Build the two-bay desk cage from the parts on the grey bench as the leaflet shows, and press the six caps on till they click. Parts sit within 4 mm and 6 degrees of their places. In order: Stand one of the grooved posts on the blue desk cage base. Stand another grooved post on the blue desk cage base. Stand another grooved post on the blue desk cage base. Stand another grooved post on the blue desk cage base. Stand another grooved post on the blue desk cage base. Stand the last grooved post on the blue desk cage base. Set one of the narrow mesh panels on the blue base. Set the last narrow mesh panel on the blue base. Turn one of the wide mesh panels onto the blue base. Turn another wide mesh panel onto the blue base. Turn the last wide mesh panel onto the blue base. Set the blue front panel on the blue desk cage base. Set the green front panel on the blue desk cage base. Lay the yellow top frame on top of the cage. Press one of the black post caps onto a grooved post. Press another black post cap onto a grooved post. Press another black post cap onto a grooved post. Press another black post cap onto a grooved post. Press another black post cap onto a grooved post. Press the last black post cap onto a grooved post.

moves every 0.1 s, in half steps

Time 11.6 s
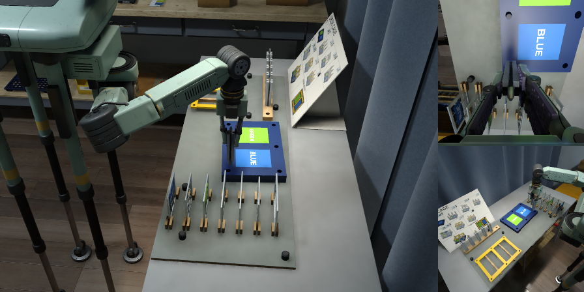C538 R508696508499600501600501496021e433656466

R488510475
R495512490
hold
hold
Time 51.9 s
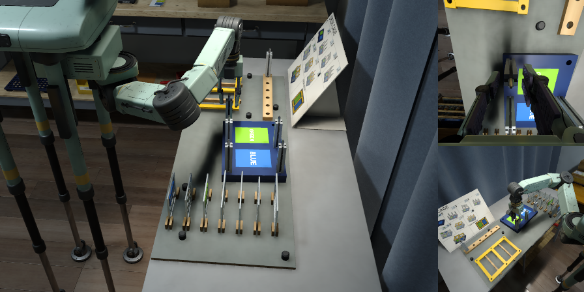C538 R509697566501600500600499498038e474652484

R514454529
R524464552
R536474575500502502500
R544482591
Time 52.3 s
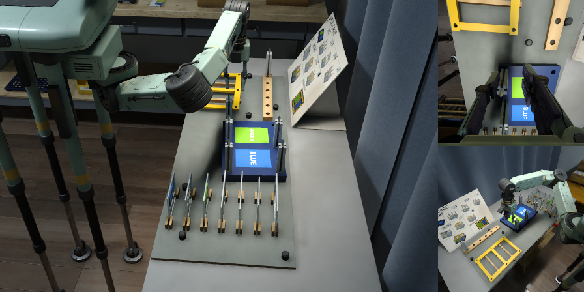C538 R514690577500600500600500497038e482646494

R546488596500502500500
R546492598500502498500
R546494598e564516593
R546496598502502498500e562526597
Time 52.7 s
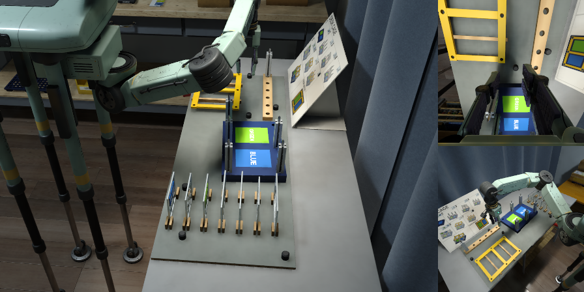C538 R525687601500600499600500496038e495644515

R546502598
R544500595500502498500
R546498596502502498500
R548500598502504498500
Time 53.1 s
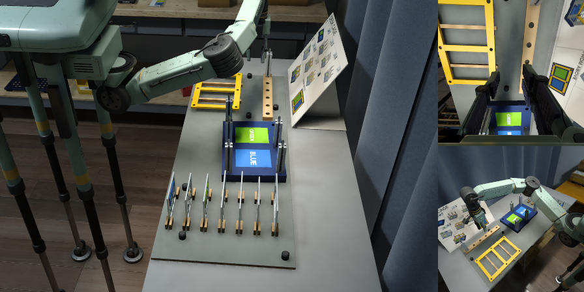C538 R535687622499600499600501494038e504646537

R546504597
R546506598
R546510595502502498500
R544514591
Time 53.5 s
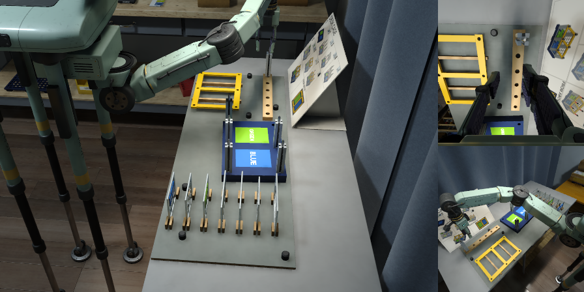C538 R545688643499600500600501492038e505648563

R537522577500502498500
R529530562
R519542537
R511552515
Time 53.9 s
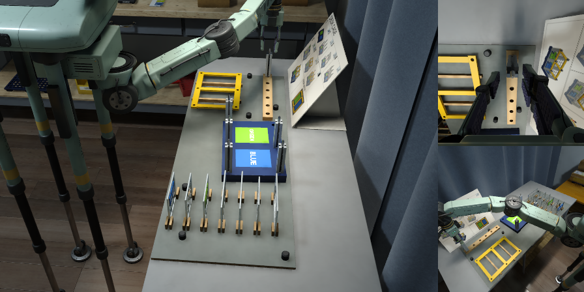C538 R550696654499600499600501492038e503654581

R506556501e511516483
R502554500
R500540500
R500526500502500500500
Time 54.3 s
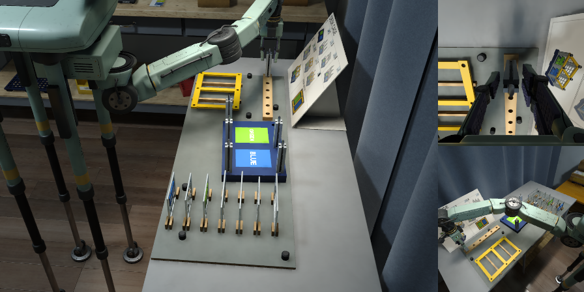C538 R551706655500600499600500492038e505657578

hold
R500502498
hold
hold
R500502500500500500475
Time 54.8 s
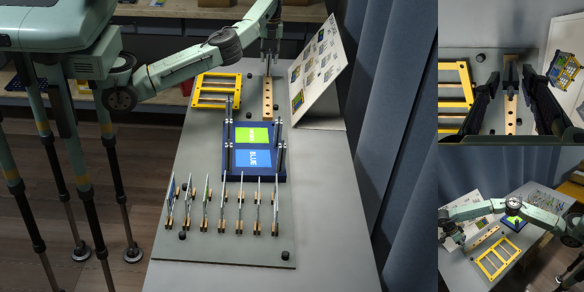C538 R551707654500600500600500492038e506658577

hold
R500502500
hold
hold
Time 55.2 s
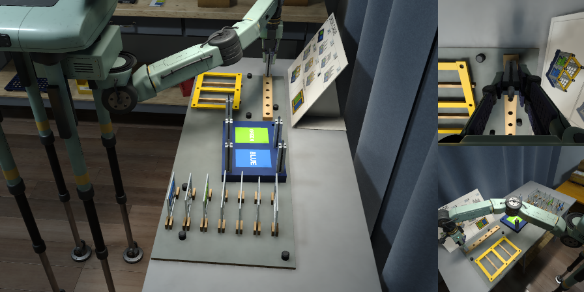C538 R551707654500600500600500492022e506658577

hold
hold
hold
R500486500
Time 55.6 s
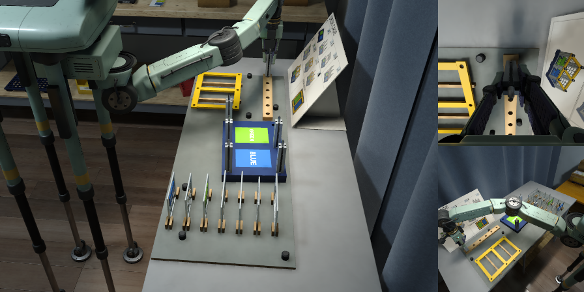C538 R551707654500600500600500492022e506658577

R500472500
R500464500
R500466500
R500480500
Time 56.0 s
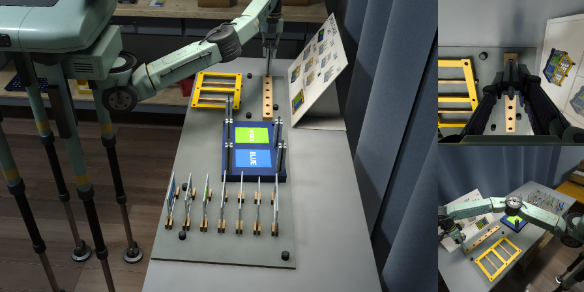C538 R551700654500600500600500492021e504655579

hold
hold
hold
R500498500
R499496492
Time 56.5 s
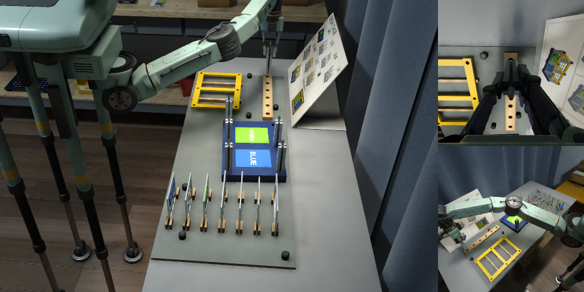C538 R551700654500600500600500492021e504655579

R500490478
R500488454
R498488428
R496490406500498502500
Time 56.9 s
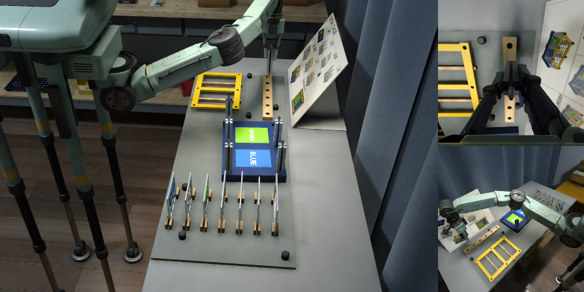C538 R551697642501600500600499492021e506652567

R497492394
R497494392498498502500
R497494392
R497496392498498502500
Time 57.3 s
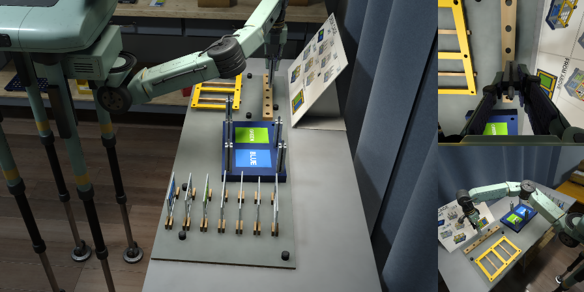C538 R550696621500600500600500493021e506650543

R497496392500498502500
R497496390500498502500
R497496392
R497498392498498502500
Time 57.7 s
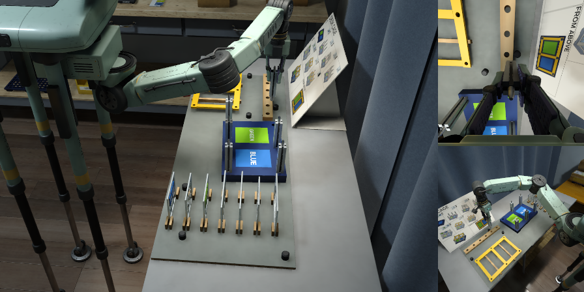C538 R549695594500600500600500495021e501649522

R497500392498496502500
R497500394
R498500404
R497504420
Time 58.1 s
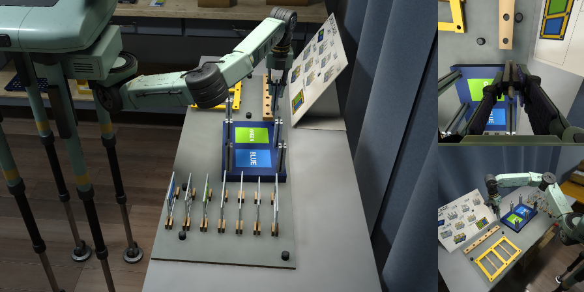C538 R548695572499600500600501496021e493650505

R497506438498498500500
R499508460
R501512482
R501512494
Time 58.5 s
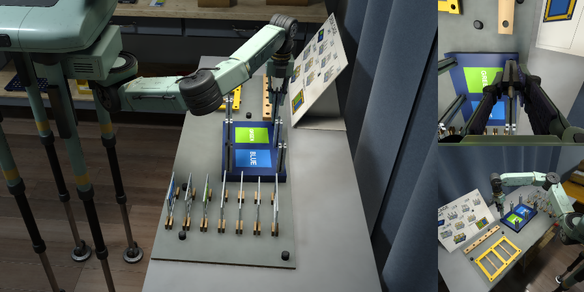C538 R548698565499600499600501497021e489652499

hold
hold
hold
R500500502
R498504502502500500500
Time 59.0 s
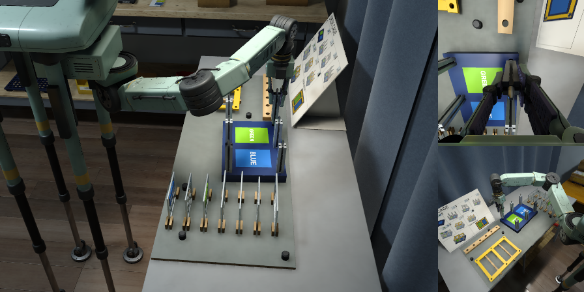C538 R548698565499600499600501497021e489652499

R498506502
R500508500
R500510500
R500510500
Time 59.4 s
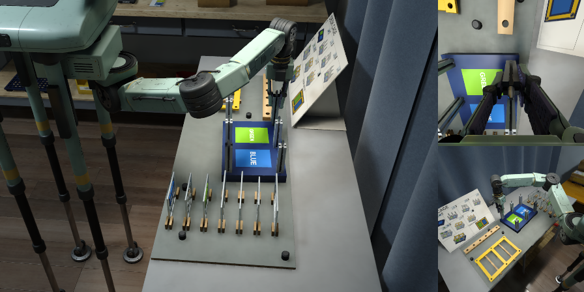C538 R548700565500600500600500497021e489653498

R500510500
R500512500
R500510500
R500510500
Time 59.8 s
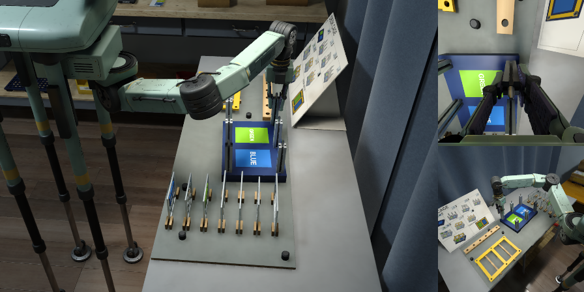C538 R548702565500600500600500497021e489654498

R500510500
R500510500
R500508500500500500516
hold
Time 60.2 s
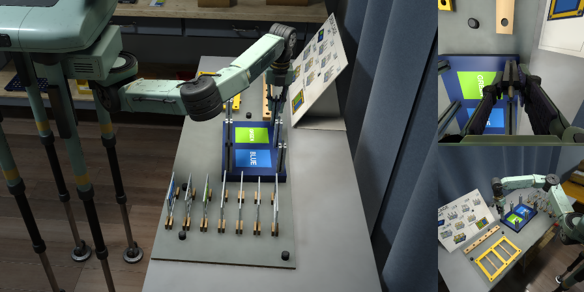C538 R548705565500600500600500497022e489655497

hold
hold
hold
hold
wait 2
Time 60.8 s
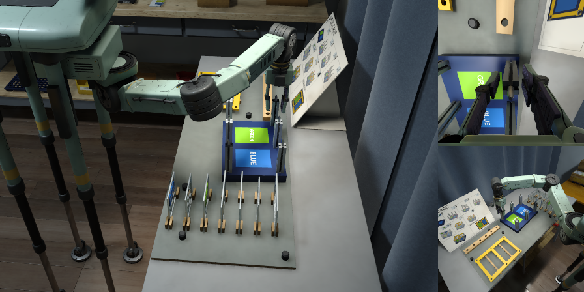C538 R548705565500600500600500497038e489655497

R500484500
R500464500
R500444500
R498434500
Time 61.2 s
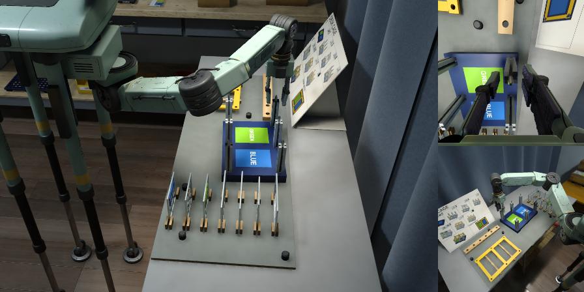C538 R548695565500600500600500497038e488652499

R494440495
R487452483
R472466458
R454476434500502500489
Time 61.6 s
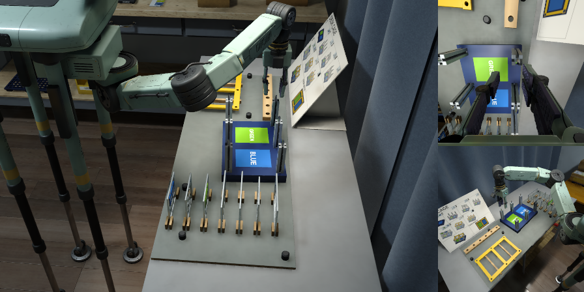C538 R543686558500600500600500497038e484647497

R441484419
R437492413
R437498413
R434502411500502502500
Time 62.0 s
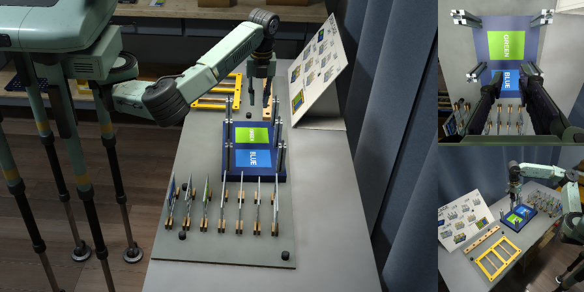C538 R531684542501600500600499496027e468648482

R434504411
R434506411
R436506411498502502500e400504460
R436506409e391490471
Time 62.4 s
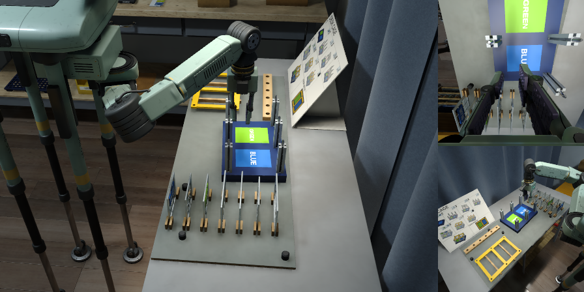C538 R517685522501600500600499495027e447651471

R435504413500502502500e398506474
R434504411e396506483
R438506411500502502500e395498493
R437508413e402502498
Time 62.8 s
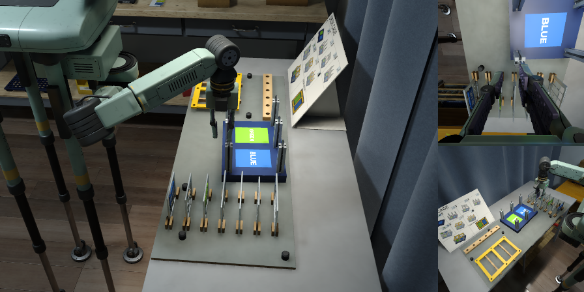C538 R502686503500600500600500494027e424652467

R434512411e398498506
R439516415500502500500e408504510
R439524415e411506513
R441534419498502500500e419508517
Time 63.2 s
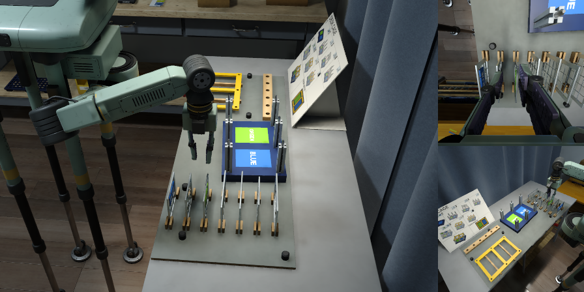C538 R488690484500600501600500492027e402653469

R448550428e433520514
R459564445
R477564470
R491558489
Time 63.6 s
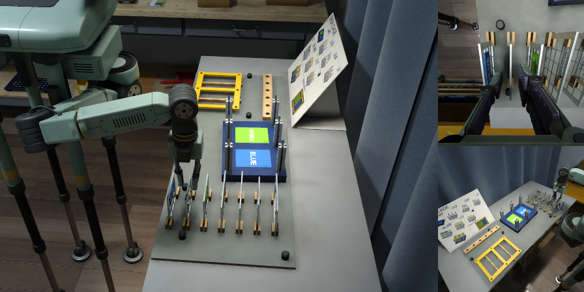C538 R479704471500600500600500492027e391660470

R500540498
R500524500
R500510500
hold
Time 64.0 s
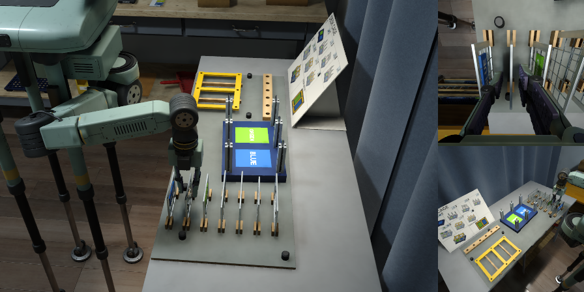C538 R479709471500600500600500492027e390663470

hold
R500502500500500500473
hold
R500502500
hold
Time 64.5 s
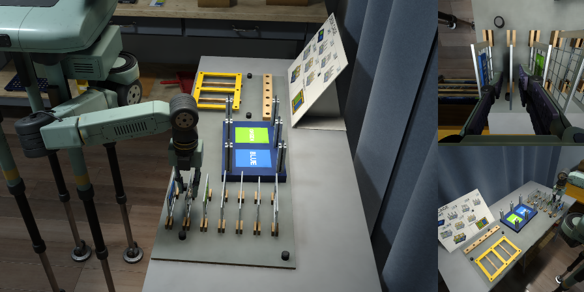C538 R479709471500600500600500492026e390663470

hold
hold
hold
hold
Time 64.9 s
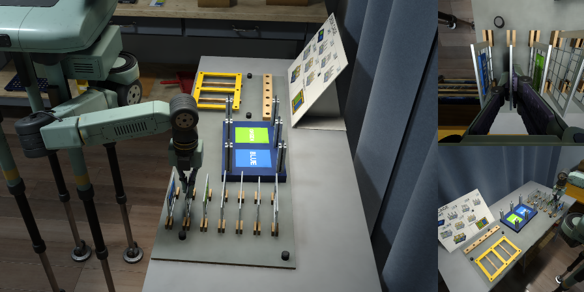C538 R479709471500600500600500492003e390663470

hold
R500486500
R500472500
R500466500
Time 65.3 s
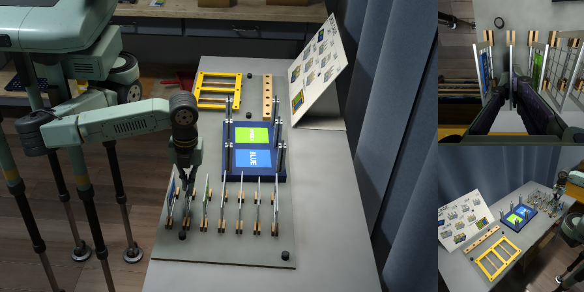C538 R479706471500600500600500492002e390662470

R498468500
R500480500
R500492500
hold
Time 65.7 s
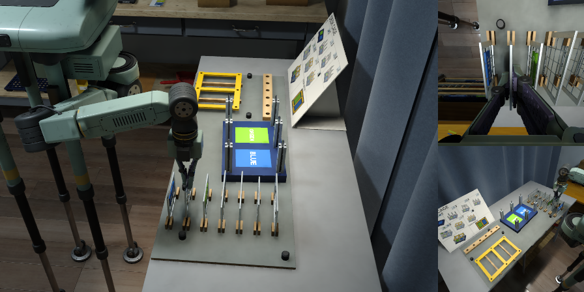C538 R479702471500600500600500492002e391660470

hold
R500486500
R502466500
R506442505
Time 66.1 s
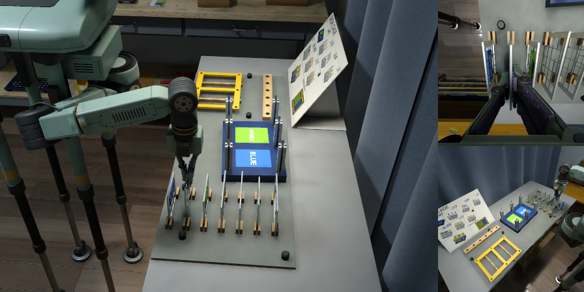C538 R479698471500600500600500492002e391658471

R515426511
R526416518
R538416527
R553424538502498500500e570464496
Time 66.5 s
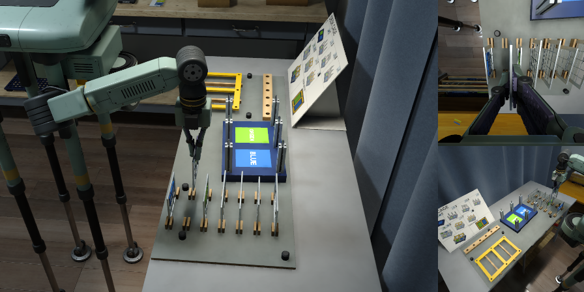C538 R486678476500600500600500492002e399648472

R564440545e585484489
R572454550502498500500e597494488
R579466556e600494494
R583476559502498500500e600494500
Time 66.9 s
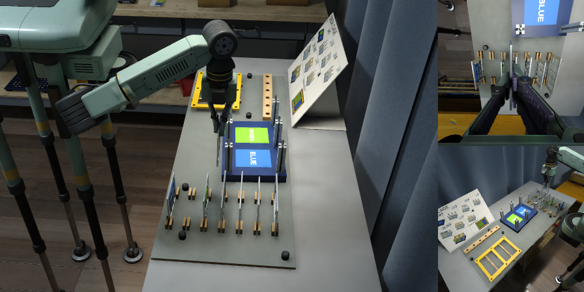C538 R503668488500600502600500493002e420645470

R581486559e593494506
R583494559502498498500
R583498557
R581498557502498498500
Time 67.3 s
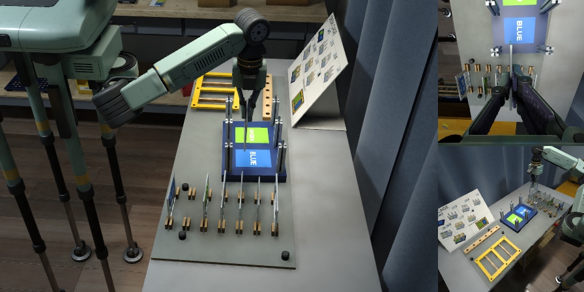C538 R521667501499600503600501495002e441643473

R581498557
R583500557500498498500
R579502554502498498500
R568502548502498498500
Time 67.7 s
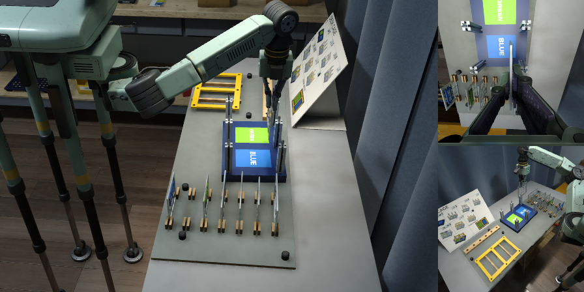C538 R539667513499600504600501496002e459641481

R557504539
R541508529
R526514518502498498500
R513524507
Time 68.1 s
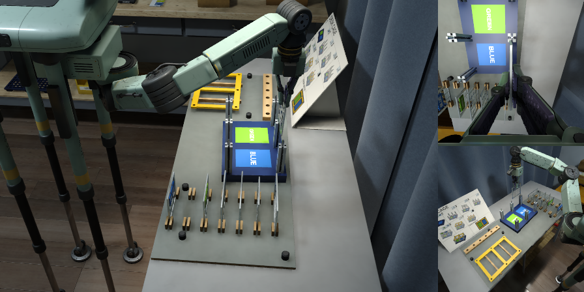C538 R546669519500600505600500497002e468641486

R504532502500500498500
R500528500
R500520498
R500510498
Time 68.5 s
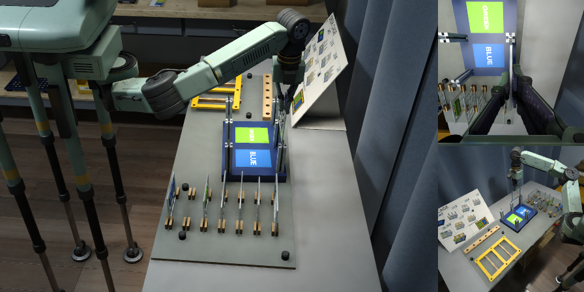C538 R547675519501600504600499497002e468644484

hold
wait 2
R500502502
R500506504
R500508500
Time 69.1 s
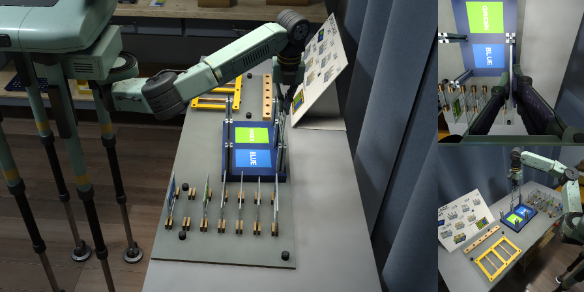C538 R547675519501600504600499497002e468644484

R500510496
R500510496
R500510496
R500510498
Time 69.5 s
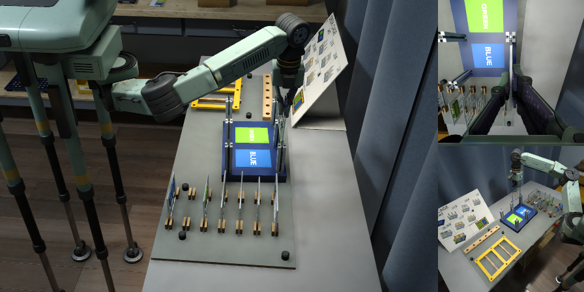C538 R547678519501600504600499497002e467645483

R500508500
R500504502
R500502500500498500500
hold
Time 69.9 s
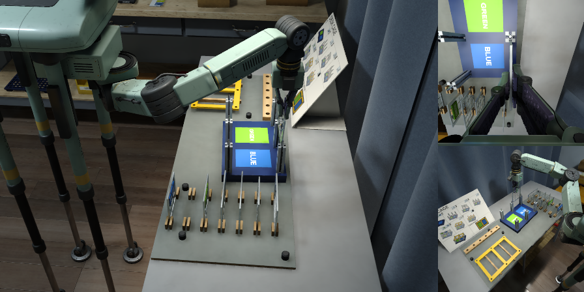C538 R547679519501600504600499497002e467646482

hold
R500514502
R500532502498500500500
R500552502496500500500
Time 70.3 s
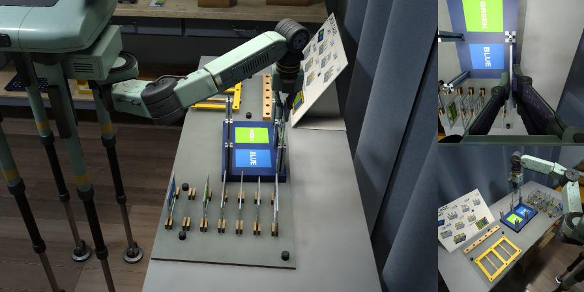C538 R547682519501600504600499498002e467647482

R498562504496500500500
R498562504496502500500
R500552504
R500544502498500500500
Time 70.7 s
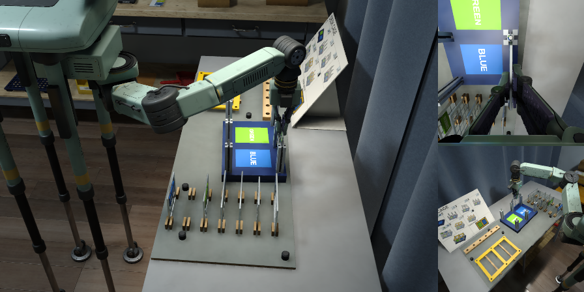C538 R547696520501600501600499497002e467653479

R500536502
R500524502498500500500
R500514502498500500517
hold
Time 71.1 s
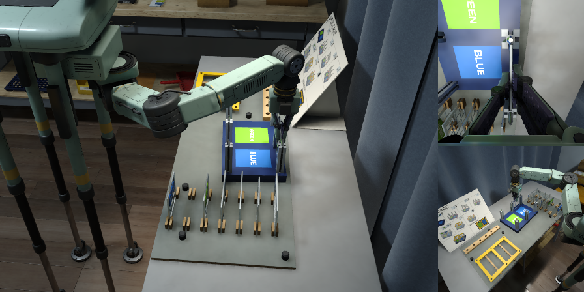C538 R547701520501600499600499497005e467655479

hold
R500500500
hold
hold
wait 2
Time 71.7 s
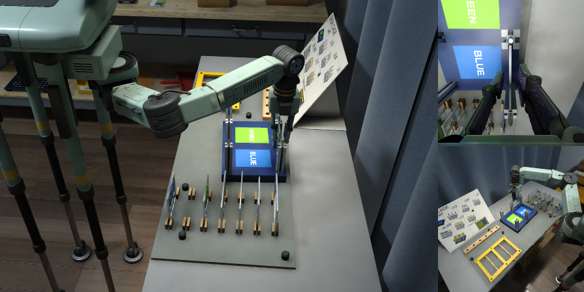C538 R547702520501600499600499497023e467655479

R500484498
R498464496
R493444485
R487436469
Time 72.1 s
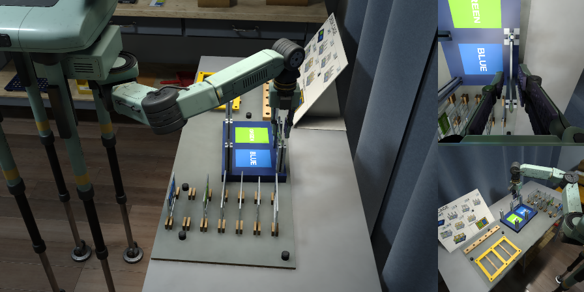C538 R546694519501600499600499498023e466652479

R479446444500502502500
R472466424500504502500
R468488408
R464506403500502500500
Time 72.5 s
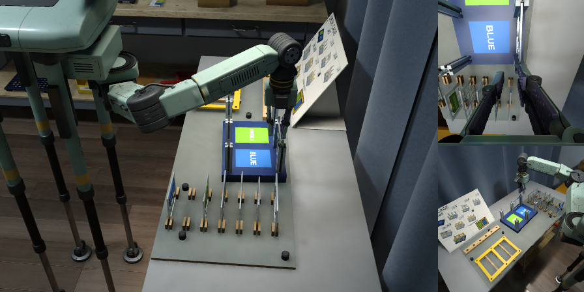C538 R540686503501600500600499496023e457650475

R464520405500504502500
R466528404500504502500e450514476
R466534404
R466538410500502500500
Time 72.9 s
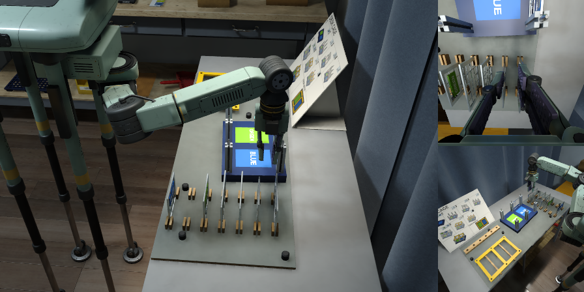C538 R532692481500600500600500494023e446653470

R471546422500504500500
R477552436
R485556459
R495550484
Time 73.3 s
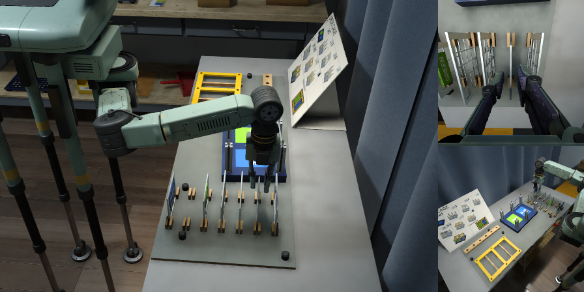C538 R527703467500600501600500492023e439660466

R498538498
R500524500
hold
R500502500
